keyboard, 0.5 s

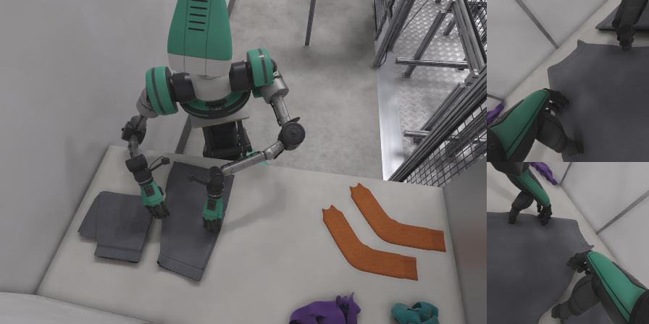R -417 1054 409, 1 100 0, 36 0 -93, 85, tips 15 -3 124, 21 96 125, 4 96 125, -13 96 122, -27 93 108. L -214 1092 357, 1 100 -1, 26 0 97, 81, tips 15 1 125, 21 -95 125, 4 -95 125, -13 -89 122, -28 -91 109. Base. Camera 1950, -7 87 49, 100 8 0

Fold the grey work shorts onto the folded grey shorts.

R> d10 f3 w5 e17 x1 L> x1
